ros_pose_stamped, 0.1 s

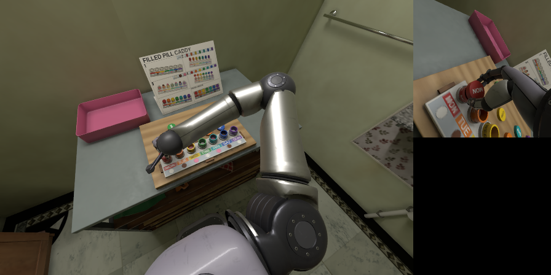R 432 4 98, 0 0 -100, 96 29 0, 37, tips 13 12 104, 20 62 106, 5 62 105, -8 34 51. Base. Head -26 55. Camera 115 -33 591, 51 -25 -82, -44 -90 0
pose: {position: {x: 0.4321, y: 0.0044, z: 0.0976}, orientation: {x: 0.597, y: 0.802, z: 0.002, w: 0.001}}
gripper: {position: 0.0370}
thumb: {thumb_x: 0.0128, thumb_y: 0.0123, thumb_z: 0.1044}
index: {index_x: 0.0203, index_y: 0.0619, index_z: 0.1057}
middle: {middle_x: 0.0055, middle_y: 0.0618, middle_z: 0.1053}
ring: {ring_x: -0.0082, ring_y: 0.0339, ring_z: 0.0506}
base: {forward: 0.0000, left: 0.0000, turn_left: 0.000}
head: {pan: -0.456, tilt: 0.960}

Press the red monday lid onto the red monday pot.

pose: {position: {x: 0.4301, y: 0.0041, z: 0.0909}, orientation: {x: 0.597, y: 0.802, z: 0.000, w: 0.001}}
gripper: {position: 0.0223}
thumb: {thumb_x: 0.0135, thumb_y: 0.0265, thumb_z: 0.1016}
index: {index_x: 0.0192, index_y: 0.0529, index_z: 0.1043}
middle: {middle_x: 0.0054, middle_y: 0.0552, middle_z: 0.1037}
ring: {ring_x: -0.0082, ring_y: 0.0339, ring_z: 0.0498}
base: {forward: -0.0001, left: -0.0001, turn_left: 0.000}
